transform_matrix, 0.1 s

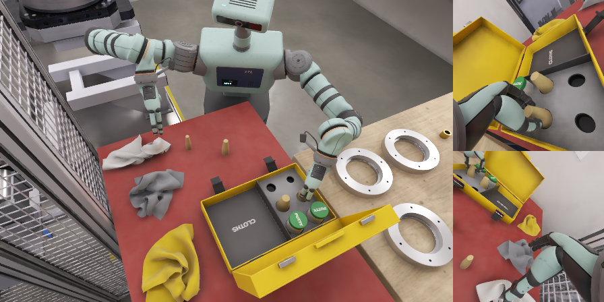R 487 -250 182, -1 0 -100, 98 22 0, 81, tips 13 -10 103, 18 89 104, 3 90 105. L 645 214 64, 0 0 -100, -94 35 0, 22, tips 12 -19 105, 18 -54 106, 3 -53 106. Base. Camera 1039 -32 792, -59 0 -81, -5 100 3
right matrix: -0.217 0.976 -0.005 0.487 0.976 0.217 0.004 -0.250 0.005 -0.004 -1.000 0.182; gripper: 0.081; thumb: 0.013 -0.010 0.103; index: 0.018 0.089 0.104; middle: 0.003 0.090 0.105
left matrix: -0.351 -0.937 0.000 0.645 -0.937 0.351 0.003 0.214 -0.002 0.001 -1.000 0.064; gripper: 0.022; thumb: 0.012 -0.019 0.105; index: 0.018 -0.054 0.106; middle: 0.003 -0.053 0.106
base: 0.000 0.000 0.000

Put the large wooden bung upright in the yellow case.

right matrix: -0.217 0.976 -0.005 0.487 0.976 0.218 0.004 -0.250 0.005 -0.004 -1.000 0.182
left matrix: -0.351 -0.937 -0.001 0.645 -0.937 0.351 0.003 0.214 -0.002 0.002 -1.000 0.064; gripper: 0.028; thumb: 0.012 -0.014 0.105; index: 0.018 -0.061 0.106; middle: 0.003 -0.059 0.105
